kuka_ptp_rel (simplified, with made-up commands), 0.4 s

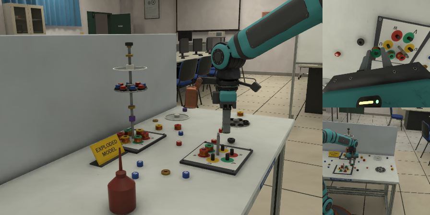R joints 24 -11 127 0 64 -48, 472 -180 73, 0 0 -100, -41 91 0, 26. Camera 152 695 358, 53 -82 -23, -84 -54 -2

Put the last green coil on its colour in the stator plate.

PTP_REL {A1 -8.19, A2 -4.52, A3 4.89, A4 -0.13, A5 -0.41, A6 -4.56}
GRIP(18.1)
